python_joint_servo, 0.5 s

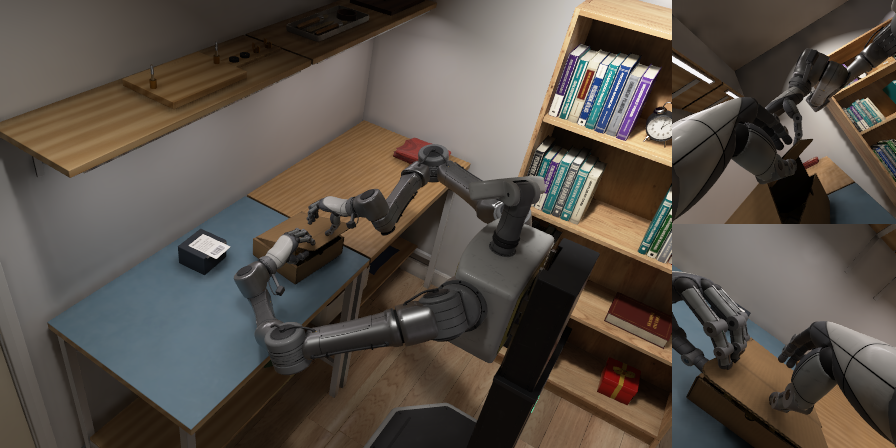R joints 78 46 -82 126 26 -89 101, 638 -44 963, 31 1 -95, 95 2 31, 49, tips 13 19 134, 25 83 135, 6 84 135, -11 84 131. L joints 54 48 -73 78 9 60 64, 617 48 941, -14 -88 -45, -2 46 -89, 23, tips 15 -31 134, 25 -70 135, 7 -71 135, -11 -71 131. Torso joints 644. Base. Camera -189 1282 2161, 40 -69 -60, -82 -56 10
right.servo_j([1.362, 0.799, -1.429, 2.202, 0.451, -1.555, 1.756])
right.gripper.move(0.049)
right.move_thumb(0.013, 0.019, 0.134)
right.move_index(0.025, 0.083, 0.135)
right.move_middle(0.006, 0.084, 0.135)
right.move_ring(-0.011, 0.084, 0.131)
left.servo_j([0.951, 0.831, -1.276, 1.370, 0.150, 1.056, 1.120])
left.gripper.move(0.023)
left.move_thumb(0.015, -0.031, 0.134)
left.move_index(0.025, -0.070, 0.135)
left.move_middle(0.007, -0.071, 0.135)
left.move_ring(-0.011, -0.071, 0.131)
torso.move(0.644)
base.move(0.000, 0.000, 0.000)

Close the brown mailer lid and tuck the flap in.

right.servo_j([1.362, 0.798, -1.429, 2.202, 0.450, -1.555, 1.756])
right.move_thumb(0.013, 0.018, 0.134)
left.servo_j([0.936, 0.810, -1.236, 1.369, 0.091, 1.065, 0.978])
left.gripper.move(0.024)
left.move_thumb(0.015, -0.030, 0.134)
left.move_middle(0.007, -0.071, 0.136)
